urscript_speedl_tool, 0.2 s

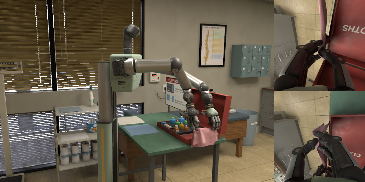R 412 511 1543, 16 91 -39, -36 42 83, 0, tips 0 -11 146, 23 -4 144, 0 6 149, -23 -2 145. L 574 529 1609, 17 91 -38, -35 41 84, 0, tips 0 9 146, 23 1 145, 0 -8 149, -23 1 145. Base. Camera 631, 0 15 99, 100 0 0

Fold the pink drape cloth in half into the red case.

speedl(in_tool([0.000, 0.081, 0.014, 0.00, 0.00, 0.00]), a=5) # right
rq_move(255) # right
set_thumb([0.000, 0.000, 0.000]) # right
set_index([0.000, 0.000, 0.000]) # right
set_middle([0.000, 0.000, 0.000]) # right
set_ring([0.000, 0.000, 0.000]) # right
speedl(in_tool([-0.001, 0.078, 0.014, -0.05, -0.02, 0.00]), a=5) # left
rq_move(255) # left
set_thumb([0.000, 0.000, 0.000]) # left
set_index([0.000, 0.000, 0.000]) # left
set_middle([0.000, 0.000, 0.000]) # left
set_ring([0.000, 0.000, 0.000]) # left
set_base([0.000, 0.000, 0.00])
